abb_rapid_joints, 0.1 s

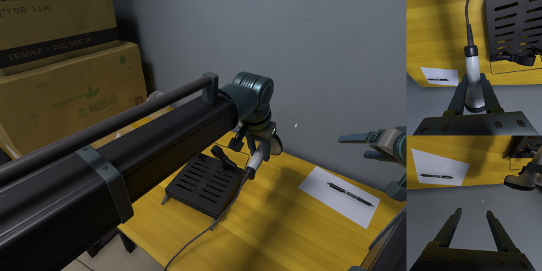R joints 61 77 90 44 -60 -32, 510 -699 255, 77 -14 -62, 47 79 40, 60. L joints -50 192 184 2 -69 5, 596 -500 182, 20 -30 -93, 71 70 -7, 28. Torso joints 665. Camera 169 -271 595, 79 -13 -60, -16 -99 0
T_ROB_R: MoveAbsJ [60.8,77.0,89.9,44.2,-60.3,-32.2], vmax, fine, tool0;
T_ROB_R: g_MoveTo 60.1;
T_ROB_L: MoveAbsJ [-50.2,192.0,184.1,2.3,-68.6,5.0], vmax, fine, tool0;
T_ROB_L: g_MoveTo 28.3;
Set_torso [665.3];

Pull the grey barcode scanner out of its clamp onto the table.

T_ROB_R: MoveAbsJ [61.1,76.8,89.7,44.6,-60.0,-32.5], vmax, fine, tool0;
T_ROB_L: MoveAbsJ [-53.7,191.2,183.4,-7.3,-68.1,10.4], vmax, fine, tool0;
T_ROB_L: g_MoveTo 0.4;
